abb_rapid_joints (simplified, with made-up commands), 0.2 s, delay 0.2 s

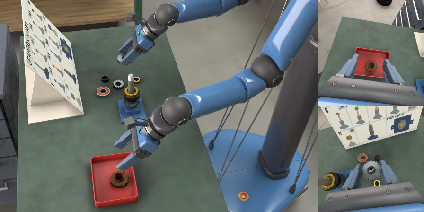R joints -21 4 95 -19 -61 -152, 586 -86 137, 67 -4 -74, -6 -100 0, 53. L joints 21 17 81 18 -60 153, 662 371 157, 67 -4 -74, -6 -100 0, 68. Torso joints 845. Base. Camera 740 1128 1155, -16 -67 -72, -98 21 3
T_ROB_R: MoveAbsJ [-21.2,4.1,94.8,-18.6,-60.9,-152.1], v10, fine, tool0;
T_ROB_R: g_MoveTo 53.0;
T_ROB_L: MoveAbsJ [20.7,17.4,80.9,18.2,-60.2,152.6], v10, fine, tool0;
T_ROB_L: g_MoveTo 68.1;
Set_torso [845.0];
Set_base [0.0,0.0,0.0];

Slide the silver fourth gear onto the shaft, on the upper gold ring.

T_ROB_R: MoveAbsJ [-29.6,9.6,99.7,-20.1,-71.9,-151.0], v300, fine, tool0;
T_ROB_R: g_MoveTo 42.8;
T_ROB_L: MoveAbsJ [20.7,17.4,81.0,18.3,-60.2,152.5], v10, fine, tool0;
Set_base [0.1,0.0,0.0];
